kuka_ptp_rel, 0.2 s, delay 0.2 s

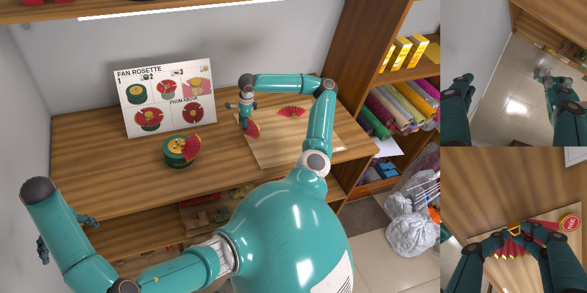R joints 132 89 -87 113 109 -93 93, 461 -283 109, -1 -4 -100, 76 -65 2, 7, tips 0 -13 145, 12 17 147, -12 5 146. L joints 61 135 -26 94 -50 99 -88, 363 504 237, 0 0 -100, 0 -100 0, 126, tips 0 75 145, 12 -74 147, -12 -74 147. Torso joints 358. Base. Camera -184 494 1089, 47 -47 -74, -67 -74 5

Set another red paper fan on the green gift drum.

R: PTP_REL {A1 1.25, A2 -8.41, A3 0.57, A4 -6.14, A5 -0.59, A6 0.31, A7 -13.66}
R: GRIP(0.0)
R: SET_middle({middle_x 0.0, middle_y -0.4, middle_z 1.0})
L: PTP_REL {A1 0.11, A2 0.10, A3 -0.07, A4 0.13, A5 0.05, A6 -0.03, A7 0.05}
